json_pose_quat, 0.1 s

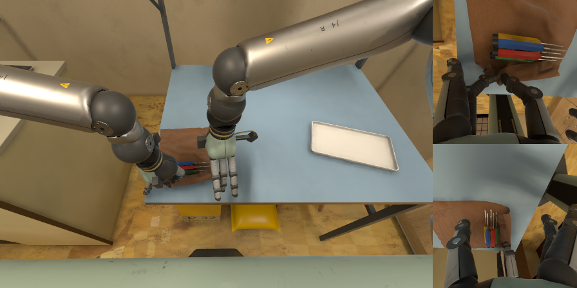R 404 -2 70, -6 9 -99, -97 -25 4, 126, tips 0 -75 146, 23 102 129, 0 74 147, -23 103 129. L 375 126 32, 12 -15 -98, 11 -98 16, 0, tips 0 0 143, 23 -84 143, 0 -16 145, -23 -86 142. Base. Camera 127 0 575, 57 -1 -82, -1 -100 0
{"right": {"position": [0.404, -0.002, 0.070], "rotation": [0.017, -0.788, 0.613, 0.054], "gripper": 0.126, "thumb": [0.000, -0.075, 0.146], "index": [0.023, 0.102, 0.129], "middle": [0.000, 0.074, 0.147], "ring": [-0.023, 0.103, 0.129]}, "left": {"position": [0.375, 0.126, 0.032], "rotation": [0.076, 0.994, 0.058, 0.057], "gripper": 0.000, "thumb": [0.000, 0.000, 0.143], "index": [0.023, -0.084, 0.143], "middle": [0.000, -0.016, 0.145], "ring": [-0.023, -0.086, 0.142]}, "base": [0.000, 0.000, 0.000]}

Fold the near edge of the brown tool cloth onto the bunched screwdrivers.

{"right": {"position": [0.388, 0.001, 0.069], "rotation": [0.010, -0.791, 0.610, 0.055], "thumb": [0.000, -0.076, 0.145]}, "left": {"position": [0.376, 0.126, 0.032], "thumb": [0.000, -0.021, 0.128], "index": [0.023, -0.088, 0.139], "middle": [0.000, 0.018, 0.125], "ring": [-0.023, -0.089, 0.139]}}
